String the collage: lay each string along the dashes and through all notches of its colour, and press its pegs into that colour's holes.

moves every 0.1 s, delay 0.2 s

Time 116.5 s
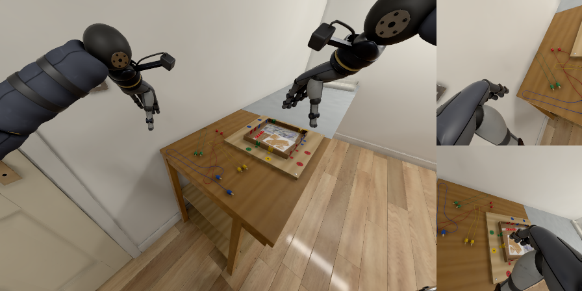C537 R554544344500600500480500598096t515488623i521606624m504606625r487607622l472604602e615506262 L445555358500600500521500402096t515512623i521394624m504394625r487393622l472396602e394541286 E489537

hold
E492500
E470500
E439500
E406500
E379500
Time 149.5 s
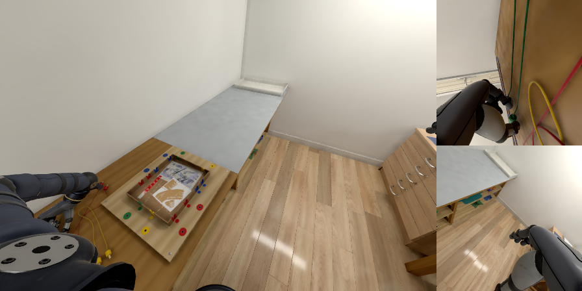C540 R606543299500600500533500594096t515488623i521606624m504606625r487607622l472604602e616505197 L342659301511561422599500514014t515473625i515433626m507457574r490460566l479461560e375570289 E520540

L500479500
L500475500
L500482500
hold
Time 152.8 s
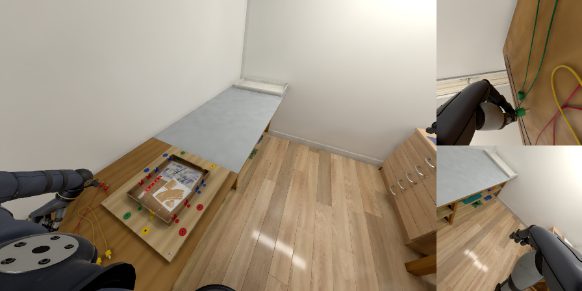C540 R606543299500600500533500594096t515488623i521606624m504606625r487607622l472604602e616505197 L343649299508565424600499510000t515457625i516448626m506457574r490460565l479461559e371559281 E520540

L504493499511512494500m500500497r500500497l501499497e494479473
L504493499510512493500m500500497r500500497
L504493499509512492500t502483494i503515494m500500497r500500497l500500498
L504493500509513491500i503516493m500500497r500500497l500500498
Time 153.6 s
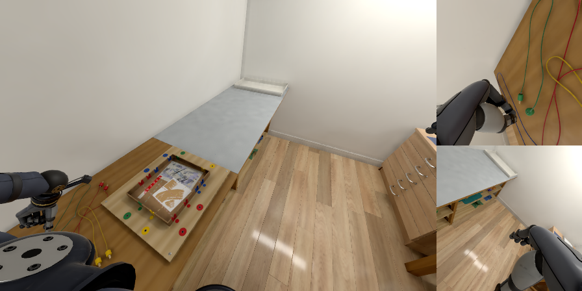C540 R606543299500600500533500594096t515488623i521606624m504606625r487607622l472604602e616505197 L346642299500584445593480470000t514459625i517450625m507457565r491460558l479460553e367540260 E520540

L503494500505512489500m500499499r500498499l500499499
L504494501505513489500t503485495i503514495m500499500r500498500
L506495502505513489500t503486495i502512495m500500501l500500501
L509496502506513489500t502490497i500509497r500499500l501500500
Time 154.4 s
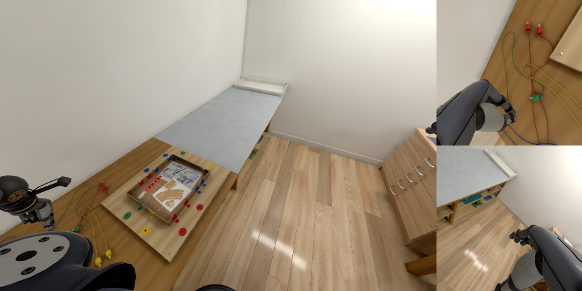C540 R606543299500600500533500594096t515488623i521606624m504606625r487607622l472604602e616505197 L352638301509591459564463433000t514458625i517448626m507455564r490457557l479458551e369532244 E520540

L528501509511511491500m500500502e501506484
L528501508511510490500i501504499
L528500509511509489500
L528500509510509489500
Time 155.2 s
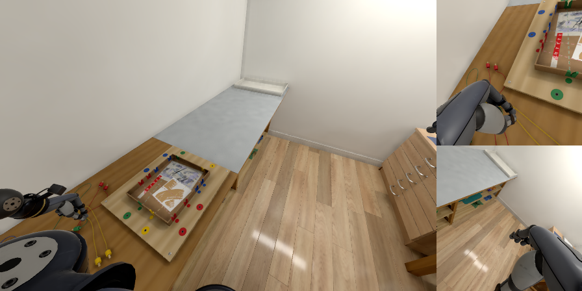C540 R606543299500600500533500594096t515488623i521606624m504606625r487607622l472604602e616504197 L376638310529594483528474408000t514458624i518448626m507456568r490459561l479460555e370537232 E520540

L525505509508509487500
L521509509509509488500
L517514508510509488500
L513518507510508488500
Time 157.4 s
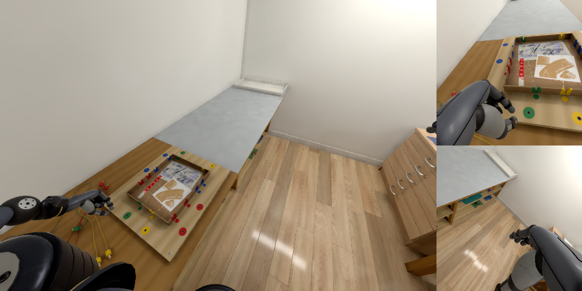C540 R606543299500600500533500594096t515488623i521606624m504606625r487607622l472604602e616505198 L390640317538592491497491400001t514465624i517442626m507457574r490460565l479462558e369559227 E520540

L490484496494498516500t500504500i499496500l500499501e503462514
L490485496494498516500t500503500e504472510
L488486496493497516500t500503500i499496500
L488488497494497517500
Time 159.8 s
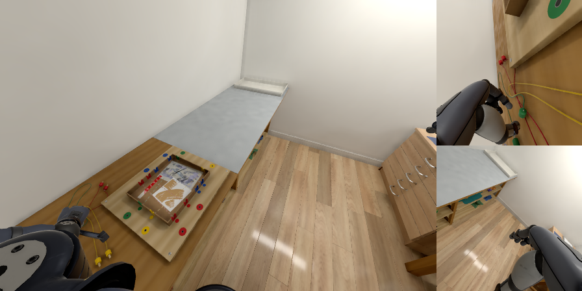C540 R606543299500600500533500594096t515488623i521606624m504606625r487607622l472604602e616505198 L358654307434575491514500401014t515473624i515432626m507456575r490460566l478461559e365551249 E520540

L501504499t500495500i501506500e501500511
Lt500494500i501506500
L500500500t500494500i501506500
Lt500499500i500502500
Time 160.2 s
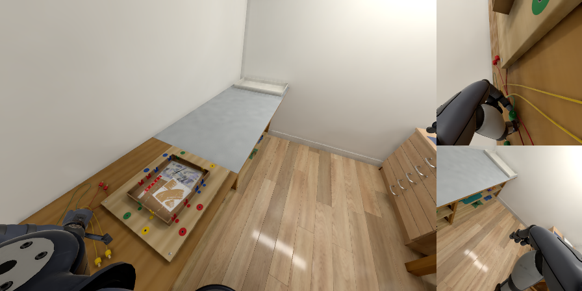C540 R606543299500600500533500594096t515488623i521606624m504606625r487607622l472604602e616505197 L358659307434575491514500401007t515469625i516439626m507456575r490460566l478461559e365551259 E520540

Lt501495498i501507497m500500499r500500499
L500498500t501489496i502513495m500500497r500500497l501500498
L500488500t502482494i503518493e500490493
L500476499t502481493i503518493m500500497r500500497l501500497e501483486
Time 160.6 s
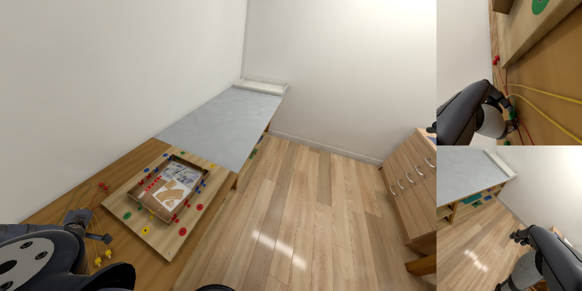C540 R606543299500600500533500594096t515488623i521606624m504606625r487607622l472604602e616505197 L358659307434575491514500401004t515468625i516441626m507456574r490460566l478461559e366551259 E520540

L503465500499499495500t502481493i503519493m500500497r500500497
L507459502499499490500m500500497r500500497l500500498
L510464503499499486500t502482494m500500497r500500497l500500498
L512474504500500484500i501520492m500500497r500500497l500499498
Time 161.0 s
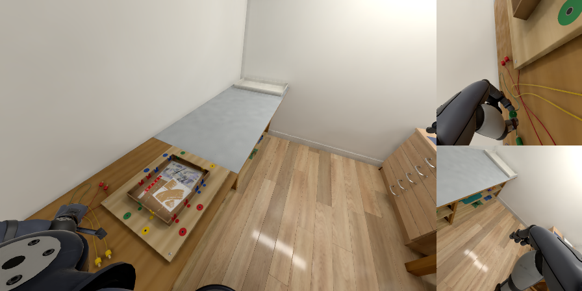C540 R606543299500600500533500594096t515488623i521606624m504606625r487607622l472604602e616505197 L359647307438578489515499401002t515466624i518441626m507456570r491460562l479461556e366544251 E520540

L514485505501500483500
L515493505502500482500t504482494m500500497r500499498l500499498
L515498504502500482500
L515500504503500483500m500500497r499499498l500499498
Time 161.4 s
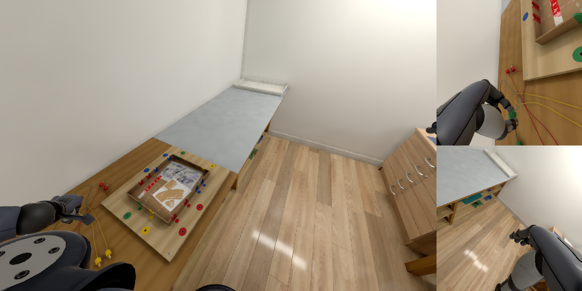C540 R606543299500600500533500594096t515488623i521606624m504606625r487607622l472604602e616505198 L366638309459591490515495401003t515466624i516441626m507456567r491460559l479460554e369533240 E520540

L515500504503500483500
L515500504503500482500
L515500504503500482500m500499499r500498499
L515501504503499483500
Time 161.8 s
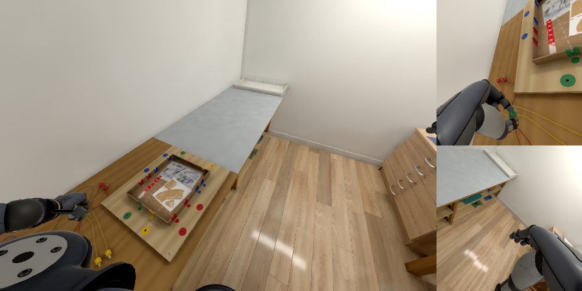C540 R606543299500600500533500594096t515488623i521606624m504606625r487607622l472604602e616505198 L373638311484599494513496401003t516466624i516441626m507456563r490459557l478459552e371530238 E520540

L515501504502499483500
L515501504502500483500t501481494
L515501504503500483500
L515502504503500482500
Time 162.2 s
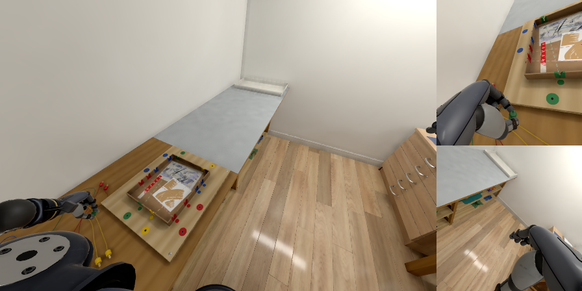C540 R606543299500600500533500594096t515488623i521606624m504606625r487607622l472604602e616505198 L381638313511599498513496401003t516466624i516441626m507455563r490457556l478458551e371529239 E520540

L515503504503499482500
L515506504503499483500
L515511505504499483500
L514516504504498483500e493524511
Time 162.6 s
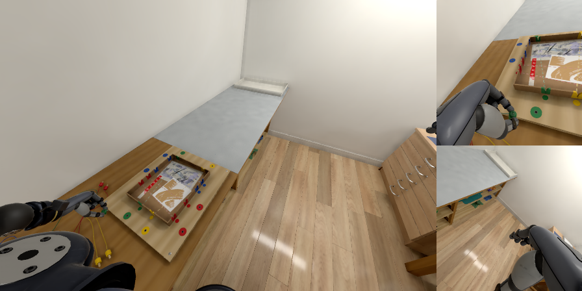C540 R606543299500600500533500594096t515488623i521606624m504606625r487607622l472604602e616505197 L389639315537593503513497401003t515466624i516441626m507455563r490457556l478458551e370530242 E520540

L512520504503498485500e493526511
L509521504503498488500
L506513502502499493500
hold
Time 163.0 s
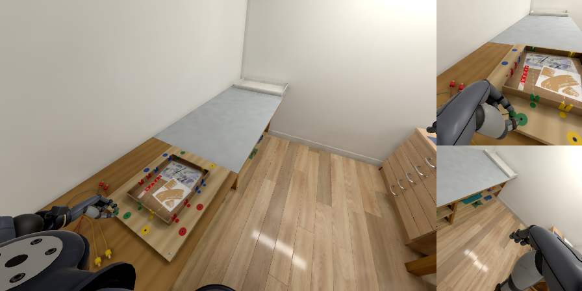C540 R606543299500600500533500594096t515488623i521606624m504606625r487607622l472604602e616505197 L395646317558581509515500401003t515466624i516441626m507455563r490457556l478458551e367540246 E520540

hold
hold
L504501501500500499500t502478492i504524490
L509503503500500498500t503475490i505526488
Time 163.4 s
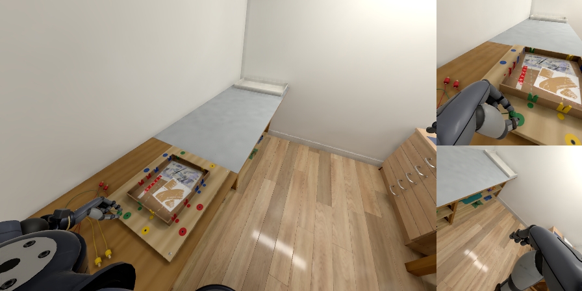C540 R606543299500600500533500594096t515488623i521606624m504606625r487607622l472604602e616505198 L397648318561579510516500401003t515466624i516441626m507455563r490457556l478458551e366545248 E520540

L510504503500500498500t503474490i504527488
L507504502
L504503501500500499500
L502502500
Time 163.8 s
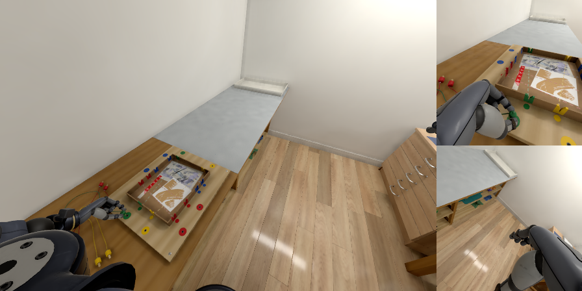C540 R606543299500600500533500594096t515488623i521606624m504606625r487607622l472604602e616505197 L400649319563577510516500401003t513466624i517442626m507455563r490457556l478458551e366546248 E520540

L500504500
L500505500
L500505500
L500505500
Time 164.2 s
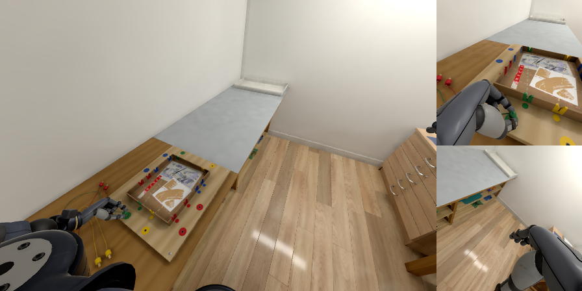C540 R606543299500600500533500594096t515488623i521606624m504606625r487607622l472604602e616505198 L401651319563577510516499401003t513466624i517442626m507455563r490457556l478458551e366548249 E520540

L500505500
L500505500
hold
L499503500
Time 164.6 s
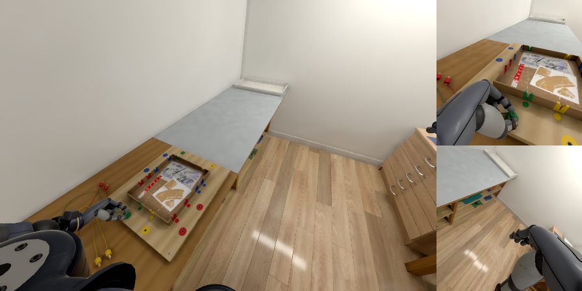C540 R606543299500600500533500594096t515488623i521606624m504606625r487607622l472604602e615505198 L401652319563577510516500401003t514466624i517442626m507455563r490457556l478458551e365550250 E520540

hold
hold
L500504500t504469486i505531484
L500505500t505464482i507536479
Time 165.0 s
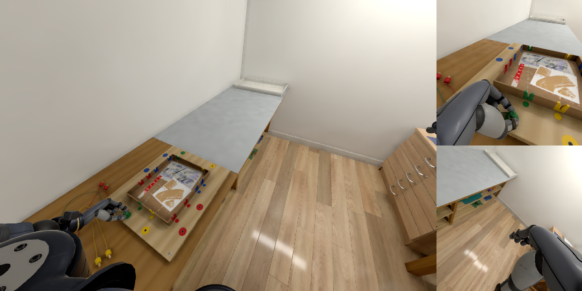C540 R606543299500600500533500594096t515488623i521606624m504606625r487607622l472604602e615505198 L400652319563577510516500401003t514466624i517442626m507455563r490457556l478458551e365550250 E520540

L499507500t505463482i507537479
L499508500t505463481i507537478
L499509500
L499509500
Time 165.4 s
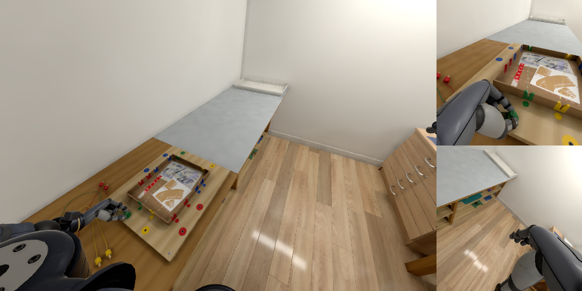C540 R606543299500600500533500594096t515488623i521606624m504606625r487607622l472604602e615505198 L400653319563577510516500401002t515466624i516442626m507455563r490457556l478458551e365551251 E520540

hold
hold
hold
hold
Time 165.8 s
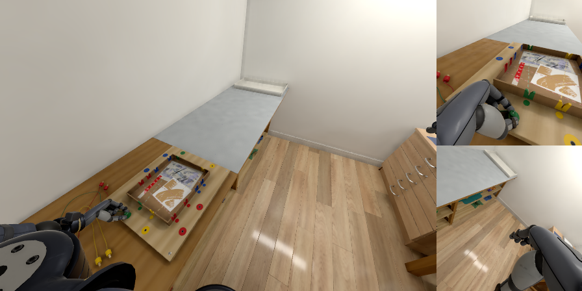C540 R606543299500600500533500594096t515488623i521606624m504606625r487607622l472604602e615505198 L400654320564576511516500401002t515466624i516442626m507455563r490457556l478458551e365552252 E520540

L500503499t504467484i507534481m500500501r500500501
L500500498500500500500t502482493i503518492m500500502r500501502l500500502
L500500499t500501499i500498498m500500506r500502505l501503505
L499498499t500509500i499491499m500501506r500502508l500502504
L495489498t500510501i498490500r500501507l500501503
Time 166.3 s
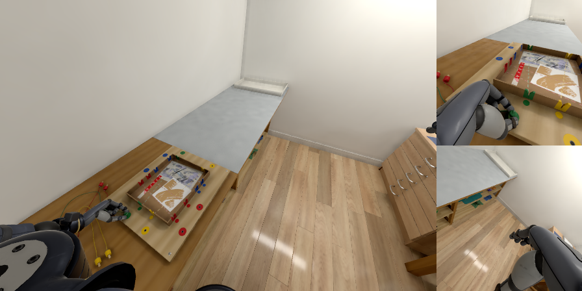C540 R606543299500600500533500594096t515488623i521606624m504606625r487607622l472604602e616505197 L400654319564576511516500401003t515466624i517441626m507455564r490458558l478459553e365551251 E520540

L490479497500499501500t500508501i498492500m499500502l500500502
L486476497498496505500t500502500i499498500m499500502r500500502
L484478496496493509500t500499500i500501500m500500502l500500502
L484482495494491512500m500500502
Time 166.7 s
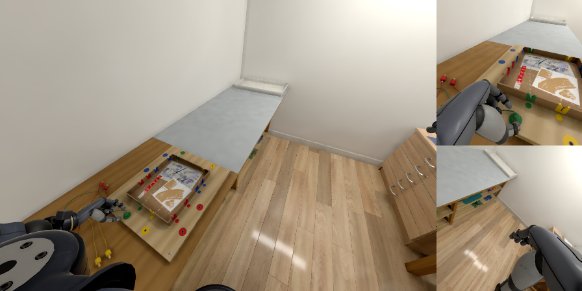C540 R606543299500600500533500594096t515488623i521606624m504606625r487607622l472604602e616504197 L397648318562578511517500402017t515475624i515431625m506456570r490460565l478461557e366547249 E520540

L485486495493490513500m500500502l501500502
L485488496492490512500m500500502
L486489497491490512500m500500502
L486490497491490512500
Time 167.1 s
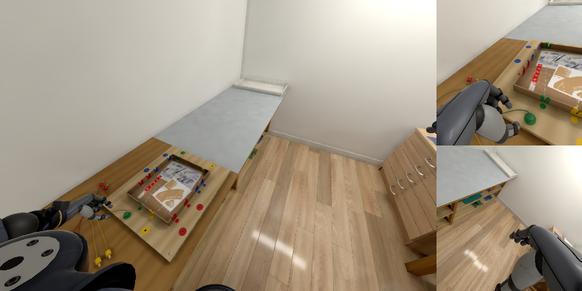C540 R606543299500600500533500594096t515488623i521606624m504606625r487607622l472604602e616504198 L390641316546588511531495405015t515474624i515432625m506456572r490460566l479461559e368538238 E520540

L486489497490490511500t500499500
L486489496490489510500t500495499i500505499m500500499r500500499l500500499
L486490497489489510500t499500500i500501500m500500501r499500500l500501500e502489506
L485490498489489510500t500501500m500500501l500500501e501487512
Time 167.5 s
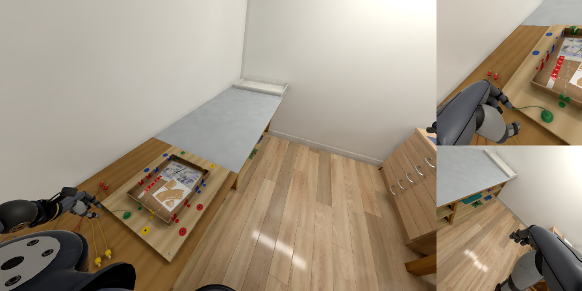C540 R606543299500600500533500594096t515488623i521606624m504606625r487607622l472604602e616505198 L383636314529596503547488413014t515473624i515432625m506456574r490460566l479461559e370535233 E520540

L486491497489490509500l500500501e501489514
L486491498488489508500e500492514
L485491498488489508500t500499500i500501500r501500500
L484492497488489508500t500500501
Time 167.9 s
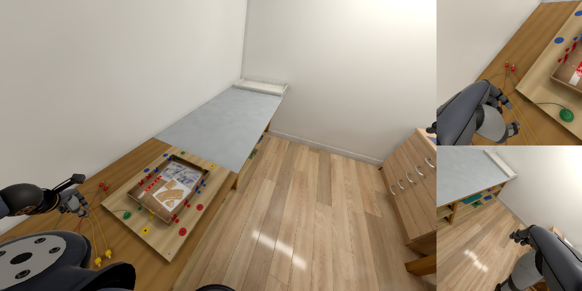C540 R606543299500600500533500594096t515488623i521606624m504606625r487607622l472604602e616504197 L376632312516598490563482424014t515473624i515433625m506456574r489460566l479461560e371530236 E520540

L483494497489488508500t500500501
L482497497489488508500t500501500
L480500496489488508500t500500499
L478503495489488508500
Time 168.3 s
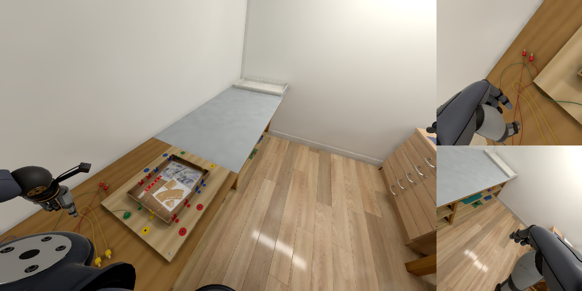C540 R606543299500600500533500594096t515488623i521606624m504606625r487607622l472604602e616505197 L368629310507597475578479441013t515473625i515433625m506456574r490460566l479461560e371528243 E520540

L477505495490489509500
L475509495490489510500
L473513494490489511500
L471516494490490511500
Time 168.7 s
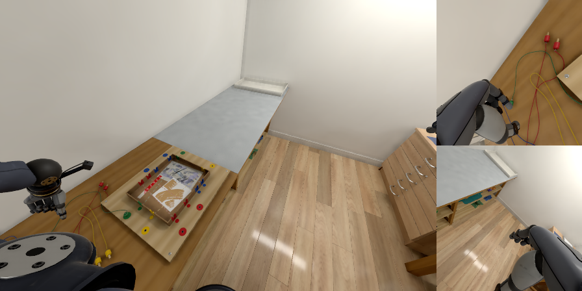C540 R606543299500600500533500594096t515488623i521606624m504606625r487607622l472604602e616505197 L358630308501592460589481459013t515473624i515433625m506456574r490460566l479461560e369530252 E520540

L471517494490490511500
L473518494489490510500
L476519495488490509500
L480520497487490507500
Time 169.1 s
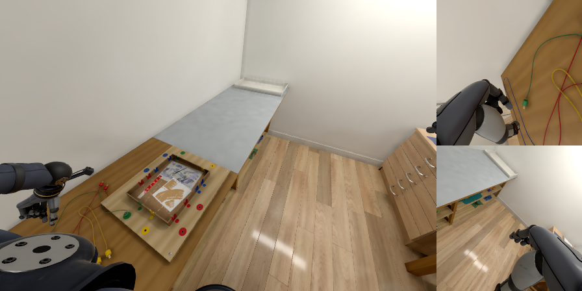C540 R606543299500600500533500594096t515488623i521606624m504606625r487607622l472604602e616505197 L346637304495584446597491477013t515473624i515433625m506456574r490460566l479461560e368537263 E520540

L483520498487489506500
L485520499487489505500
L487518498488491504500
L493511499493495502500
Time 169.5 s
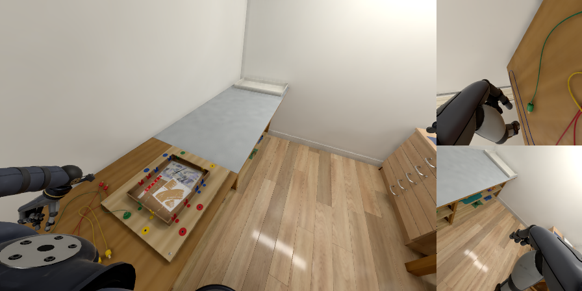C540 R606543299500600500533500594096t515488623i521606624m504606625r487607622l472604602e616505197 L337645302497571430600498494013t515473624i515433625m506456574r490460566l479461560e369551275 E520540

hold
L500499499
hold
L500501499500499500500
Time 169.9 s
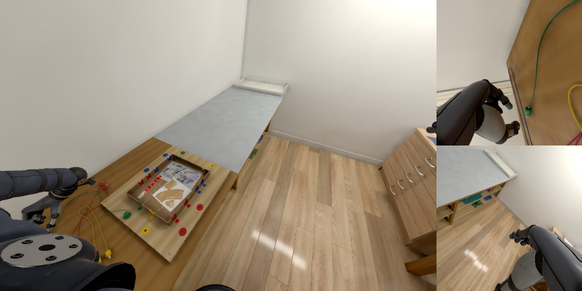C540 R606543299500600500533500594096t515488623i521606624m504606625r487607622l472604602e616505197 L335649302501565424600500501013t515473624i515433625m506456574r490460566l479461560e371560282 E520540

L498509498499495500500
L497517496498491500500
L496520495498489500500
L497519494498489500500
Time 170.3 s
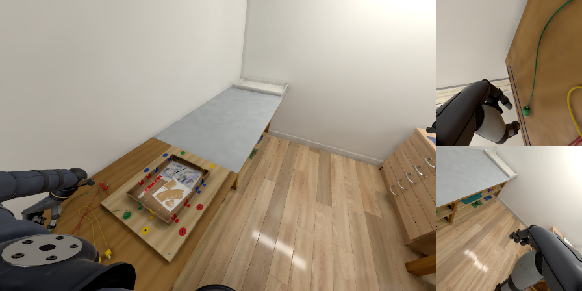C540 R606543299500600500533500594096t515488623i521606624m504606625r487607622l472604602e616505198 L334651301505564423600500506013t515473624i515433625m506456574r490460566l479461560e371562283 E520540

L499511496498493500500
hold
hold
L500500500
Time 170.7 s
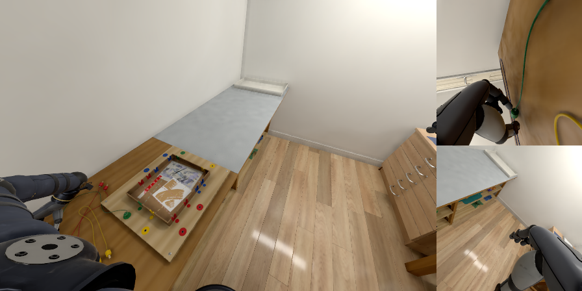C540 R606543299500600500533500594096t515488623i521606624m504606625r487607622l472604602e616505197 L334658299515561422598500519013t515473624i515433625m506456574r490460566l479461560e375571287 E520540

hold
L498503500
L497505500t500497500i500504500
L498505500t500496500
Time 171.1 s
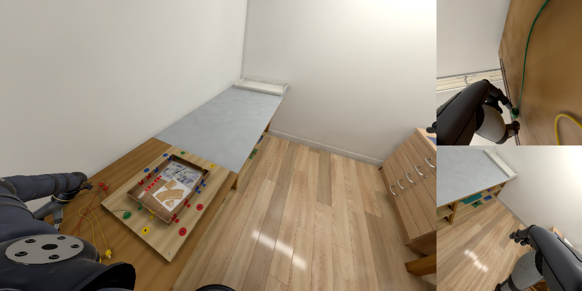C540 R606543299500600500533500594096t515488623i521606624m504606625r487607622l472604602e616505197 L333658299515562423598500519013t515473624i515433625m506456574r490460566l479461560e375571288 E520540

Li500505500
Lt500497500i500505500
L500500500t500497500i500505500
Lt500497500i501505500
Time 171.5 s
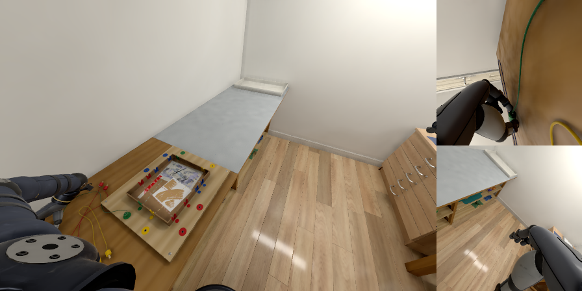C540 R606543299500600500533500594096t515488623i521606624m504606625r487607622l472604602e616505197 L333659299515561422598500519007t515470624i515438625m506456574r490460566l479461560e376573288 E520540

Lt500499500i500503499
L500498500t501494498i501507497m500500498r500500498l500500498
L500487500t501488496i502512495m500500497r500500497l501500497
L502473500501500500500t501489497i501509497m500500497
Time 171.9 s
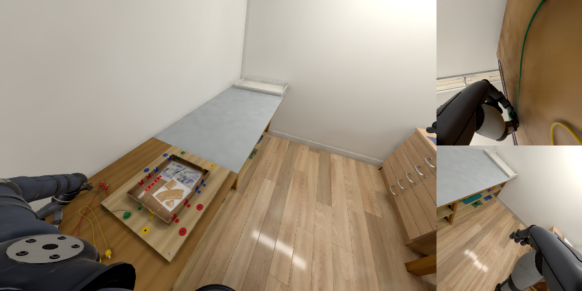C540 R606543299500600500533500594096t515488623i521606624m504606625r487607622l472604602e616505197 L333659299515561422598500519005t515469624i516441626m506456574r490460566l479461560e376573288 E520540

L509461502505502500500t501493498i501506498m500500497r500500497l501499497
L517454504509504500500m500500497r500500497
L525452506512506501500t501492498i501507498m500500497l500500498
L530453507515507501500t501490497i501509497m500500497r500500497l500500498e491457463
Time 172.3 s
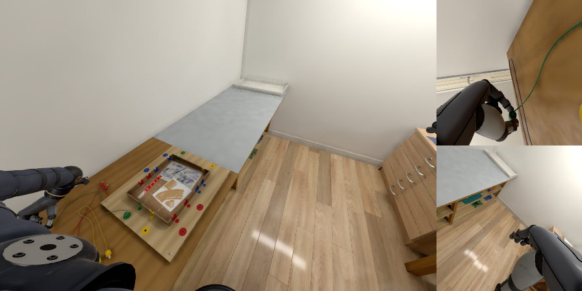C540 R606543299500600500533500594096t515488623i521606624m504606625r487607622l472604602e616505197 L335647300513566426599500516004t515468624i516442625m506456570r491460562l479460556e372563283 E520540

L532454508516508500500t501488496i502511496m500500497l500500498e495461463
L532455508516508499500t501487496i502513495m500500497r499500497l500499498e498466463
L531455508516508498500t502485495i503515494m500500497r499499498l500499498
L531456508516508497500t502483495i503516494m500500497
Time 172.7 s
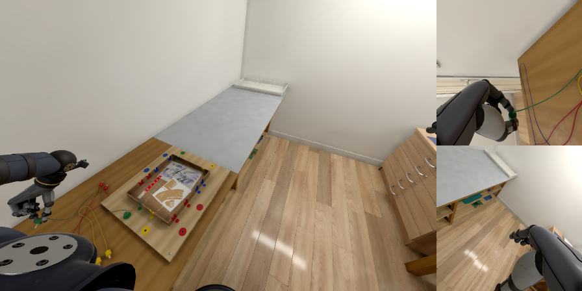C540 R606543299500600500533500594096t515488623i521606624m504606625r487607622l472604602e616504198 L348627304503581441600499504004t515468624i516442625m507456567r491460559l479460553e368543268 E520540

L531456508516509497500r500499499l500499499
L530456509516509496500m500499498r500499499l500499499
L530457509515509495500
L530457508515509495500e503499469
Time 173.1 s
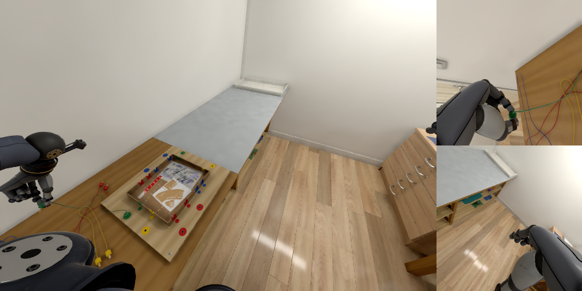C540 R606543299500600500533500594096t515488623i521606624m504606625r487607622l472604602e616505198 L361607308500593463599497490003t515467624i517442625m507456563r490459557l478459552e369532252 E520540

L529458508515508495500r500498499e502503471
L528458508515508494500
L528458509515509493500
L529459509515510493500
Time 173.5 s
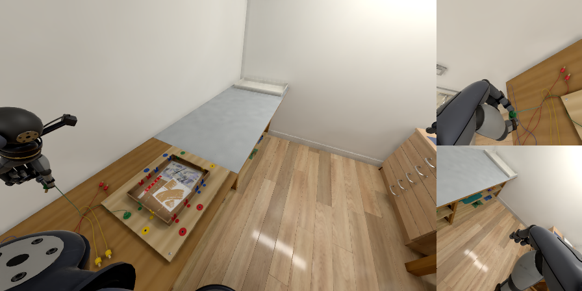C540 R606543299500600500533500594096t515488623i521606624m504606625r487607622l472604602e616505198 L374589313503599486597494476004t515467624i517442625m507455562r490458556l478458551e371530239 E520540

L529459509514509493500
L528459510514509492500
L527460510514510491500
L527460510514510491500
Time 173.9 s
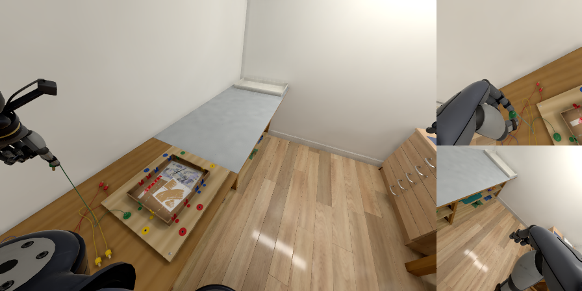C540 R606543299500600500533500594096t515488623i521606624m504606625r487607622l472604602e616505198 L387570318512599507592492461004t515467624i517442625m507455562r490457556l478458551e371533232 E520540

L528460510513509491500e494511509
L528460510513509490500e494511515
L528461511513510490500
L528461512512510490500
